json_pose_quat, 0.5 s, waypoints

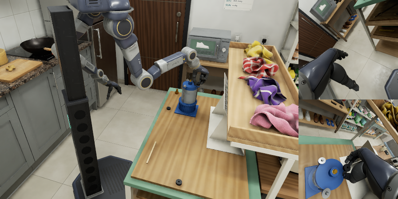R 595 -163 1031, 0 -1 -100, 100 3 0, 28, tips 14 25 124, 24 68 126, 6 68 125, -10 40 61, -21 39 55. L 191 289 797, 0 0 -100, -96 -29 0, 96, tips 15 12 123, 21 -106 124, 4 -106 125, -13 -107 122, -28 -104 102. Base. Camera -230 -1092 1655, 39 75 -53, 89 -45 2
{"right": {"position": [0.595, -0.163, 1.031], "rotation": [0.002, 0.697, 0.717, -0.002], "gripper": 0.028, "thumb": [0.014, 0.025, 0.124], "index": [0.024, 0.068, 0.126], "middle": [0.006, 0.068, 0.125], "ring": [-0.010, 0.040, 0.061], "little": [-0.021, 0.039, 0.055]}, "left": {"position": [0.191, 0.289, 0.797], "rotation": [0.001, 0.805, -0.594, 0.000], "gripper": 0.096, "thumb": [0.015, 0.012, 0.123], "index": [0.021, -0.106, 0.124], "middle": [0.004, -0.106, 0.125], "ring": [-0.013, -0.107, 0.122], "little": [-0.028, -0.104, 0.102]}, "base": [0.000, 0.000, 0.000]}

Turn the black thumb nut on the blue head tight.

{"right": {"position": [0.595, -0.165, 1.030], "rotation": [0.000, 0.247, 0.969, 0.001], "middle": [0.006, 0.067, 0.125], "ring": [-0.010, 0.041, 0.065], "little": [-0.021, 0.039, 0.059]}, "left": {"rotation": [0.001, 0.805, -0.594, 0.001]}}
